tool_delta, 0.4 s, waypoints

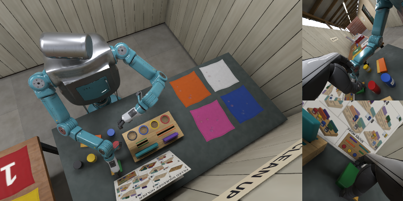R -159 1202 62, 1 100 0, 34 0 -94, 78, tips 15 2 124, 21 95 125, 4 94 125. L -100 948 284, -27 94 -21, 73 34 59, 44, tips 15 -18 124, 21 -76 126, 5 -76 125. Base. Camera 2016, 5 91 42, 100 -6 0

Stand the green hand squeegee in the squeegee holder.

R500500499500500500482t501524499i500485501m500491500 Lt500500500i500501500m500500500 B500500500
